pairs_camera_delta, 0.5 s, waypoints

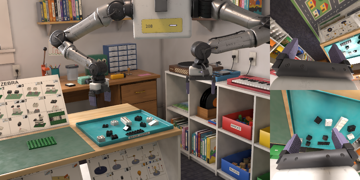R -182 59 1686, 4 97 24, 65 -21 73, 94. L 282 2 1377, 4 97 24, -98 0 18, 94. Base. Camera 1379, -4 -97 -24

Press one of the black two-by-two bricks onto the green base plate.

R: position x=+0 y=+0 z=+1 rotation rx=-0.1 ry=+0.0 rz=+0.0 | L: position x=+0 y=+1 z=+0 rotation rx=+0.0 ry=+0.0 rz=+0.0 | base forward=-72 left=-58 turn_left=+15.8
